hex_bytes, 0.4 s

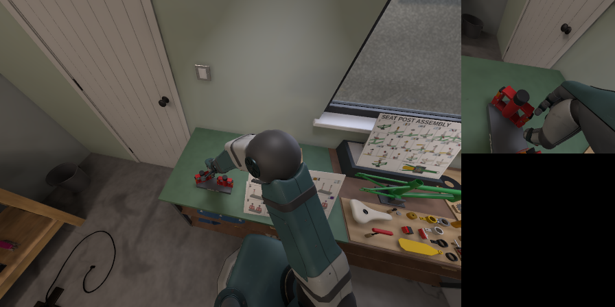R -106 726 430, -5 100 -6, -44 4 90, 16, tips 15 27 124, 15 74 127, 6 43 74. Base. Head 25 52. Camera 857, 0 79 62, 100 0 0

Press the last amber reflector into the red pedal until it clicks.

8037FD786800800800DF680080080080A7997ED800800800800800800800800
